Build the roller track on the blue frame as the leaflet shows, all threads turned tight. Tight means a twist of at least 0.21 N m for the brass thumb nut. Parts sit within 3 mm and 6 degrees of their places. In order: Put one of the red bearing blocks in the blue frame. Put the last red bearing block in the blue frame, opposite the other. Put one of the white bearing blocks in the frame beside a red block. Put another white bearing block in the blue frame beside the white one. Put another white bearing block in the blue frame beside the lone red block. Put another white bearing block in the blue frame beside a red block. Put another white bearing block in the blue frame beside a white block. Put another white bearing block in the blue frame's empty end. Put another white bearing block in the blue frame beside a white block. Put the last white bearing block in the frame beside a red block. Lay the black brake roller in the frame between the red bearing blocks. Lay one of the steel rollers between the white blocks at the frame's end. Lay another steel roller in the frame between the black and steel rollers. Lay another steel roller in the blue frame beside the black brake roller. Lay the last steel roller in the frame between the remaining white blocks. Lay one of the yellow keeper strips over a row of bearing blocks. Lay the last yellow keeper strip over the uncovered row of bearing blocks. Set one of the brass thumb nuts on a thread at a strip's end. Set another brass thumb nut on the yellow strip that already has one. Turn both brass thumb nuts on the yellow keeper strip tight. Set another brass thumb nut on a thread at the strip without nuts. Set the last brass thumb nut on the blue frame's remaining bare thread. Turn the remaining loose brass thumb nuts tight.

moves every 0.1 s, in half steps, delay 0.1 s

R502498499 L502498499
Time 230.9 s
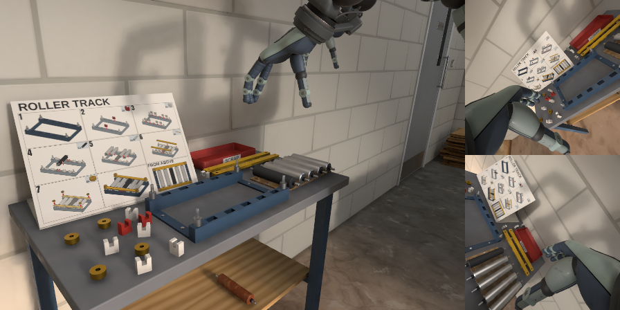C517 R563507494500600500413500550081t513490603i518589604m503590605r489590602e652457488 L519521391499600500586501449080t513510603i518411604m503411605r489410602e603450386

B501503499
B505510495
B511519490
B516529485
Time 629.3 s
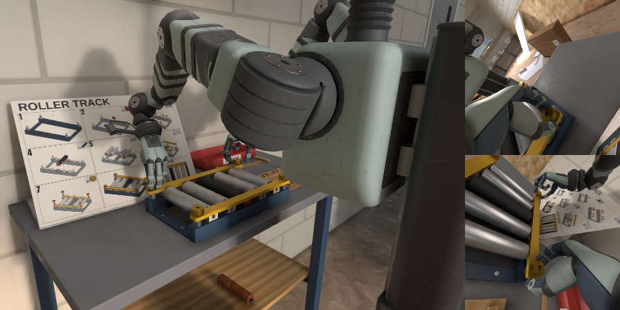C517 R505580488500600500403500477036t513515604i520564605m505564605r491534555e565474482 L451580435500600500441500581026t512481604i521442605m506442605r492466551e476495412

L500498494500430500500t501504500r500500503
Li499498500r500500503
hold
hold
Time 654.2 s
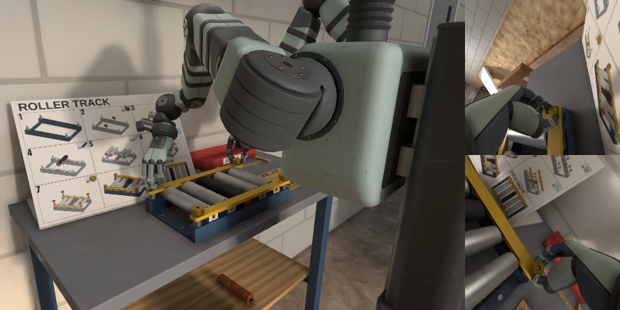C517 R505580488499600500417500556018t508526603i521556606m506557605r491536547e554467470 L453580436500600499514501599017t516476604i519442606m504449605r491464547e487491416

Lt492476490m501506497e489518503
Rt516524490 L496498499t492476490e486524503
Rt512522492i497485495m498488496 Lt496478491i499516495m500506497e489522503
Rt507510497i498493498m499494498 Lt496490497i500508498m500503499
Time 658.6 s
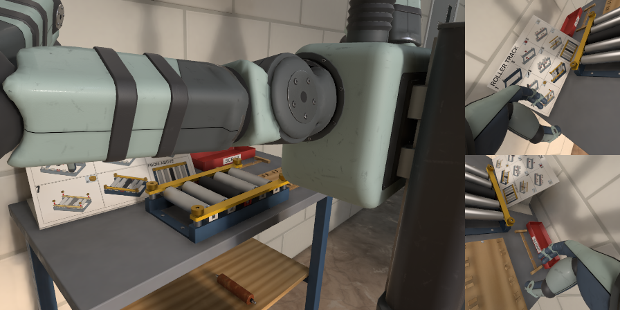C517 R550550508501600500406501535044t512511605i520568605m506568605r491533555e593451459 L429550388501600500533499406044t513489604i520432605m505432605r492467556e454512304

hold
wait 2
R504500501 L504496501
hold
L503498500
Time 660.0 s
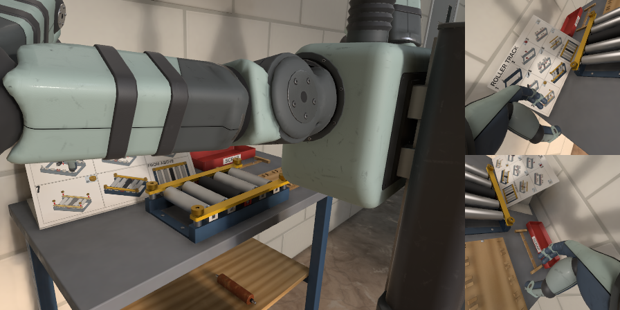C517 R551550508501600500406501535044t512511605i520568605m506568605r491533555e593451459 L429550388501600500533499406044t513489604i520432605m505432605r492467556e454512304

done
